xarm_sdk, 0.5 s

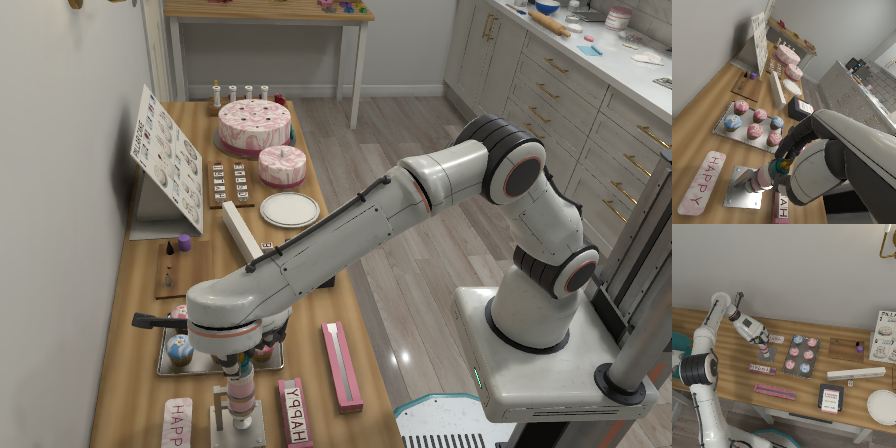R 638 131 1002, 3 0 -100, -20 -98 0, 24, tips 21 45 176, 34 90 177, 9 92 178, -15 61 79, -31 59 72. Base. Camera 579 708 1734, -11 -79 -60, -99 8 8
arm.set_servo_cartesian([637.8, 131.0, 1002.1, -179.8, -1.6, -11.7])
arm.set_gripper_position(152)
arm.move_thumb(20.7, 45.4, 175.8)
arm.move_index(33.6, 90.0, 177.1)
arm.move_middle(9.0, 92.0, 177.6)
arm.move_ring(-14.6, 60.8, 79.4)
arm.move_little(-31.2, 59.5, 72.5)
base.move(0.0, 0.0, 0.0)

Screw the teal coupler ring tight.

arm.set_servo_cartesian([638.4, 128.0, 1000.9, -179.9, -0.3, -64.7])
arm.set_gripper_position(59)
arm.move_thumb(24.0, 62.3, 170.8)
arm.move_index(32.7, 84.2, 175.8)
arm.move_middle(8.7, 85.5, 175.1)
arm.move_ring(-14.9, 61.3, 78.9)
arm.move_little(-30.3, 58.9, 72.8)
